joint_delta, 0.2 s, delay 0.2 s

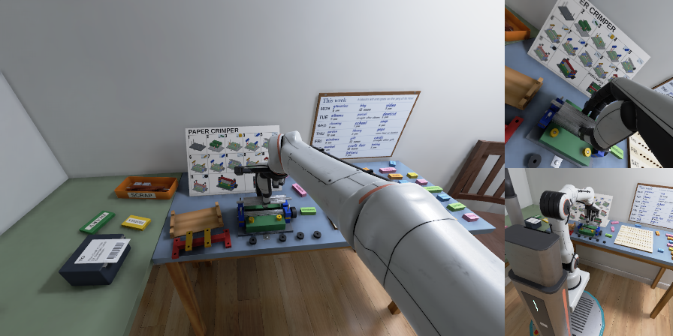R joints -4 -16 119 -15 46 -6, 541 49 112, 0 1 -100, 100 0 0, 23, tips 21 43 176, 34 88 178, 8 88 178, -14 60 80, -31 59 72. Torso joints 290. Base. Camera 29 147 577, 84 -9 -54, -11 -99 0

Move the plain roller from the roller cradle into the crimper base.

R498503517500475516485t504536487i497483494m499483493r500500500l501500500 B500500500
